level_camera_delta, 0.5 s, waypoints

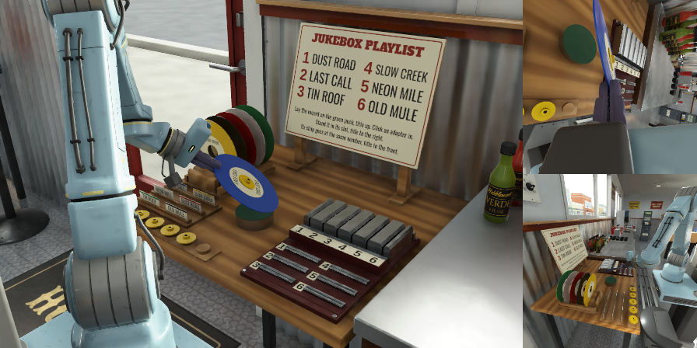R -116 476 1021, 79 59 19, 61 -79 -9, 1. Base. Camera 647, -1 44 90, 100 3 0

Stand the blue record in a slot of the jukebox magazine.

R565410451507542559499 B500500500
